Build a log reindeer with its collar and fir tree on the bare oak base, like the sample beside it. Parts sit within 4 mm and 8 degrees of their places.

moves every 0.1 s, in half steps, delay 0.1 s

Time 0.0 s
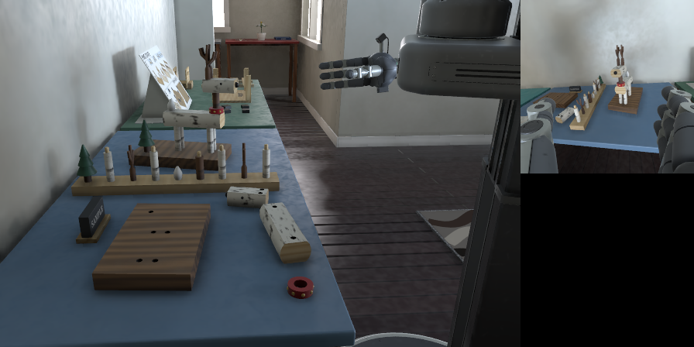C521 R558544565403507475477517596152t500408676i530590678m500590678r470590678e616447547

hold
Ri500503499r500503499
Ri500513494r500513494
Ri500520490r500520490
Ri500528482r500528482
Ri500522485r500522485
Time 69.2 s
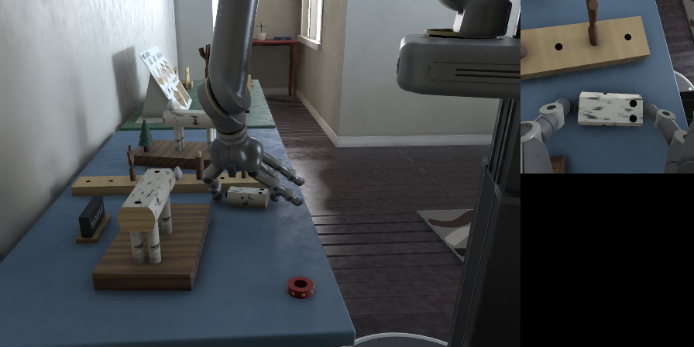C521 R493600481512590541598495483113t500431676i530624657m500567678r470625657e508447484

Rt500508500m500496500
Rm500495500
Rm500495500
Rt500502500m500495500
Rm500495500
Rm500495500
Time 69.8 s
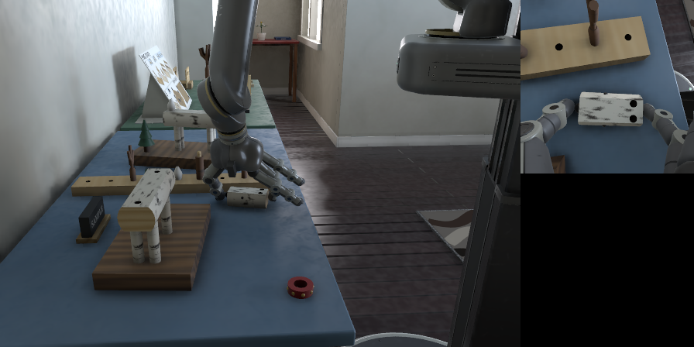C521 R493600481512590541598495483101t500437676i530624657m500562678r470625657e508447484

Rt500502500m500495500
Rt500504500m500499500
Rm500493500
Rt500514500i500495505m500477498r500494505
Rt500524499i500493506m500461495r500493506
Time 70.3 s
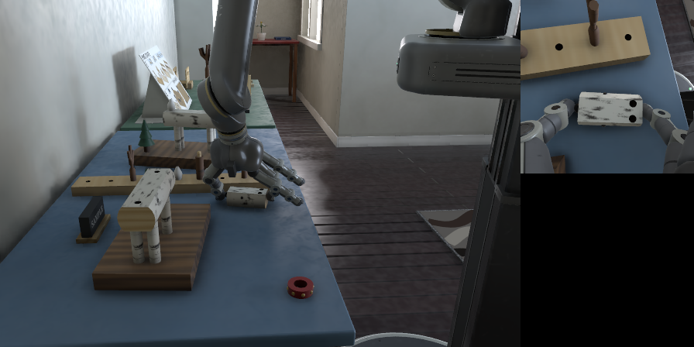C521 R493600481512590541598495483096t500438676i530624657m500558678r470625657e508447484

Rt500528498i500493506m500457493r500493506
R500496500t500531497i500492506m500457492r500492506
R500480500i500492506r500492506
R500464500500504500500i500492506r500492506e516472510
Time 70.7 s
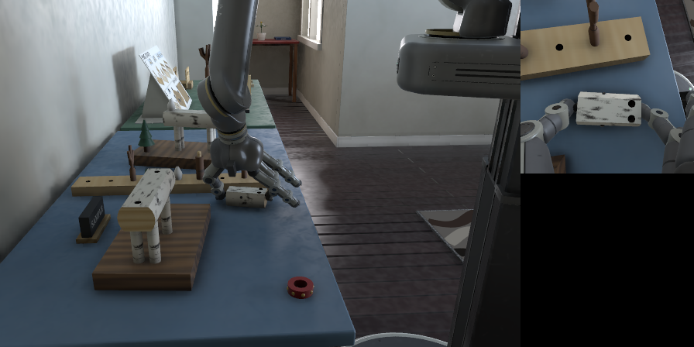C521 R493599481512590541598495483093t500439676i530616664m500555678r470615664e509446484

R500464500500514500500i500492505m500457491r500492505
R500472504500522500500i500492505r500492505
R499486503499528498500i500493504r500492505
R498496501499534498500i500493504r500492505
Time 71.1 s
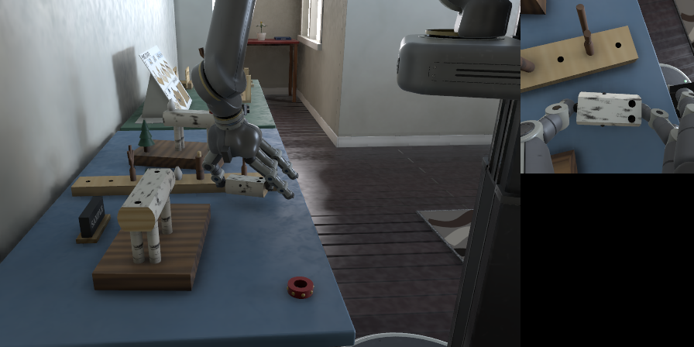C521 R493592481517591539595495471093t500439676i530606671m500555678r470606671e512441486

R499500503500536500500
R500502504500536500500i500495502
R500504504500534500500
R497506504500534500500i500497501
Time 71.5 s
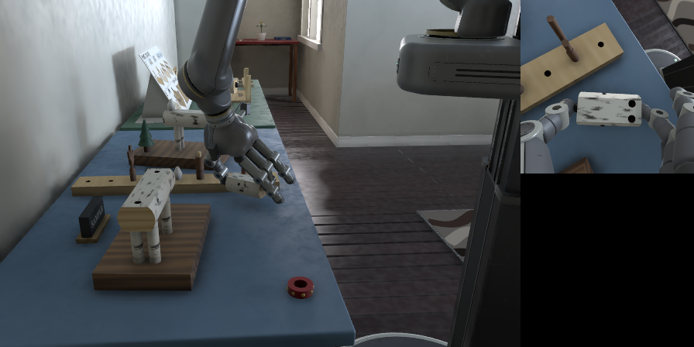C521 R493592481527591533584495446093t500439676i530599674m500555678r470599675e512442488

R499508503500532500500i500496502
R499512503500528500500e498518517
R501520502500518500500
R501526502500508500500
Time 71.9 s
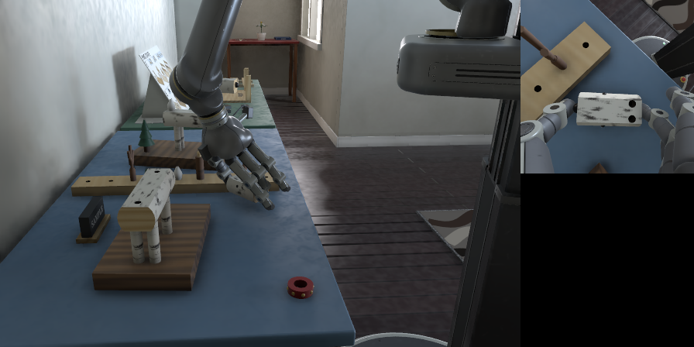C521 R493595482534591526569495428093t500439676i530595676m500555678r470599675e511446490

R498516501
R500506500500500500500
hold
hold
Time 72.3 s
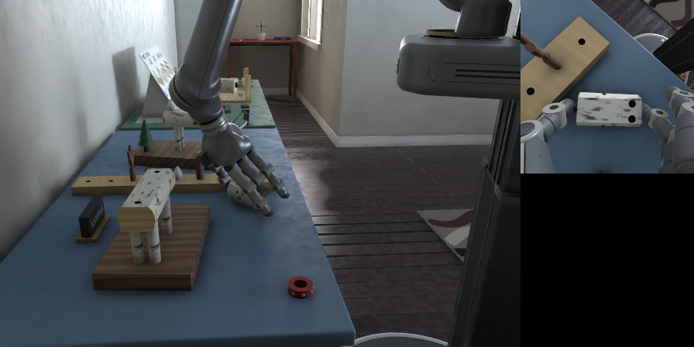C521 R493598482534590525568495427093t500439676i530595677m500555678r470599675e510449491

hold
R502502499500502500500
R504508498499502498500
R502510499
R500508500
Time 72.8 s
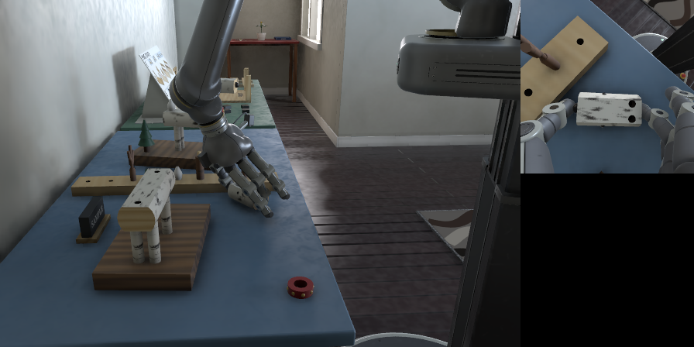C521 R493599482535590525567494426093t500439676i530595677m500555678r470599675e509450491

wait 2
R500500500t500525499m500463494
Rt500511500m500484499
Rt500499500m500501500
Rt500499500m500502500
Rt500497500m500503500
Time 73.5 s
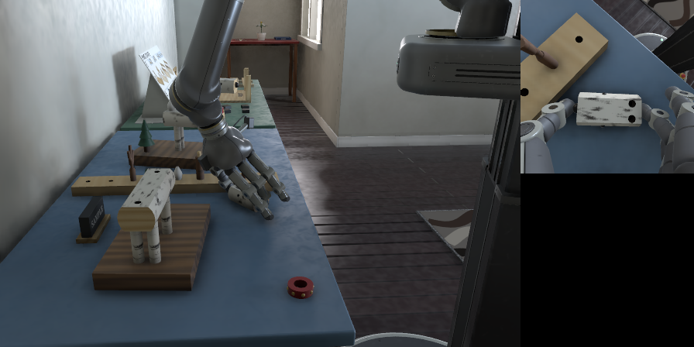C521 R493600482535590525567494426096t500438676i530595677m500557678r470599675e509451491

Rt500496500m500503500
Rm500503500
Rt500497500i500504498m500504500r500503498
R500498500t500496500i500516491m500508500r500514491
R495484496i500519489r500519487
R490468489t500499500i500519488r500519487
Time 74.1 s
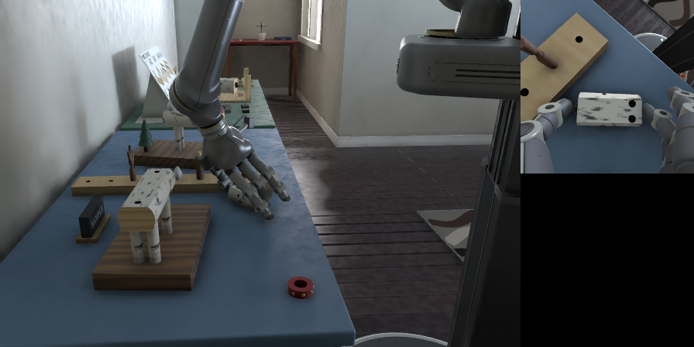C521 R493600482535590525567494426106t500433676i530599674m500563678r470603673e509451491

R486458491500494500500i500515489r500513490
R487458500504486498500t500493500i500512490m500497500r500509493
R492466511505478497500t500501500m500488500
R497476520507470496500t500507499m500488500
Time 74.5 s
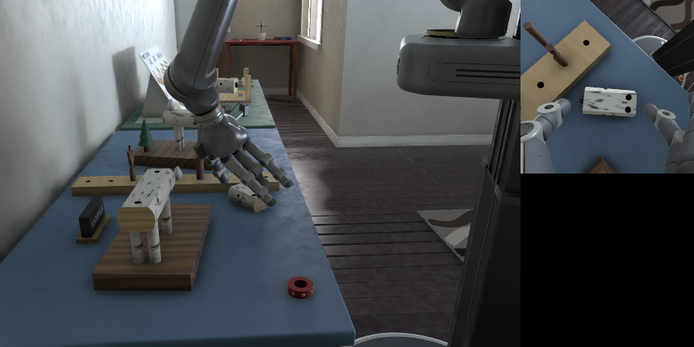C521 R490592481534590527571495430113t500430676i530620660m500567678r470622659e511445489

R500486527509466495500t500513499m500488500
R502490530510466497500t500511500m500488500e501492488
R503492532510466497500t500508500i500501500m500488500e503490492
R503492532511464499500t500507500m500488500e502488487
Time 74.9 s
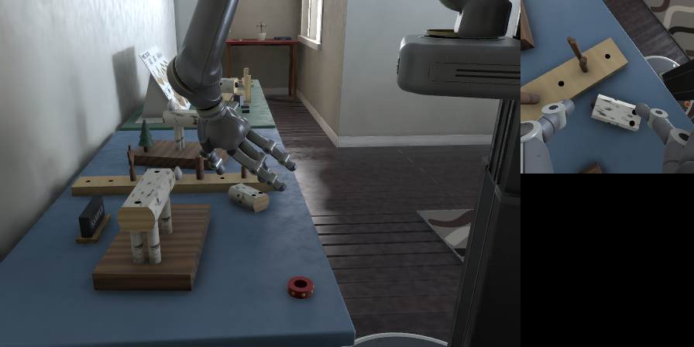C521 R490588486528587540586496449091t500438676i530624657m500552678r470625657e512442486

R504492529511464499500t500507500m500488500e502486487
R504492529511466499500t500509500m500488500
R503492532510466502500t500510500m500488500
R505492531510466502500t500512500m500488500
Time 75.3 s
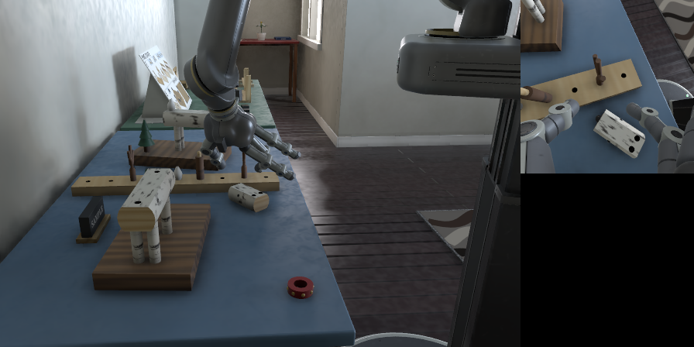C521 R490586494516583553596498474069t500446676i530625656m500538678r470625657e512439484

R503492523508474503500t500512500m500490500
R502496517505482502500t500512500m500495500
R502498508503490501500t500512500m500496500
R502498504502496499500t500512500
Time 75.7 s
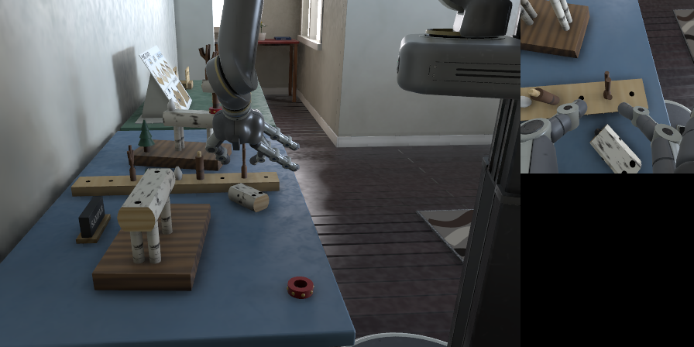C521 R491584499503580559600500494044t500459676i530625657m500526678r470625657e513436482

Rt500512500
Rt500504499i500499501m500492498r500499501
Rt500502500i500499500m500499500r500499500
Rt500503499m500496499
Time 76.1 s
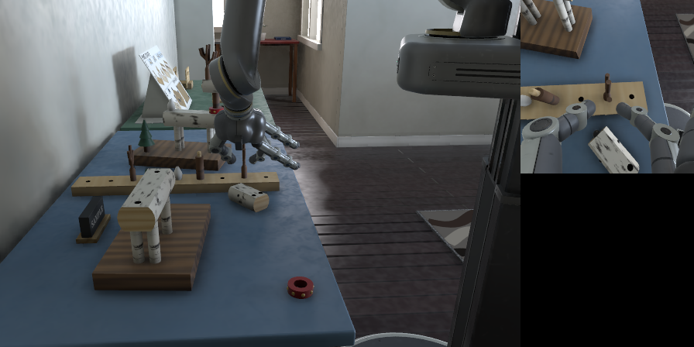C521 R491584500503580560600500496029t500471676i530625657m500523678r470625657e513436482

R500500500t500510497i500497503m500489496r500497502
Rt500501500i500503497m500501500r500503497
Rt500501501m500506502
Rm500509503r500509492
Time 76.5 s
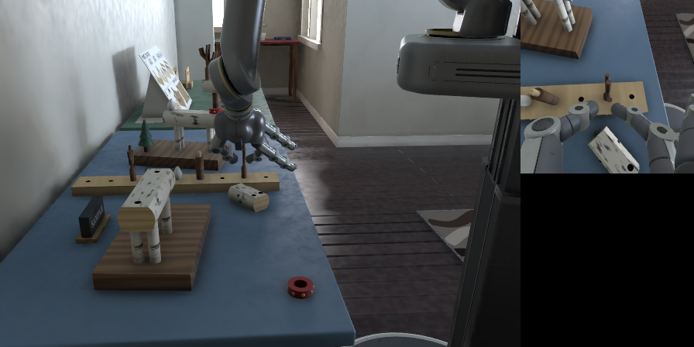C521 R491584500503580560600500496016t500476674i530621661m500515675r470618663e513436482

hold
Rr500505496
R500506504r500503497
R500518513r500501499
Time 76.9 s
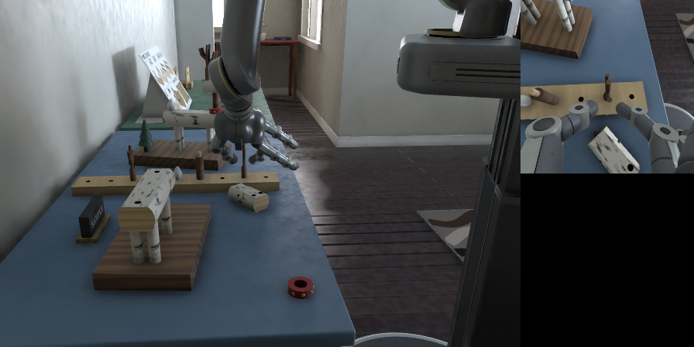C521 R491584500503580560600500496026t500474676i530624657m500524678r470624658e513436482

R501530520
R502536526e489532517
R500534527e491532523
R502528521
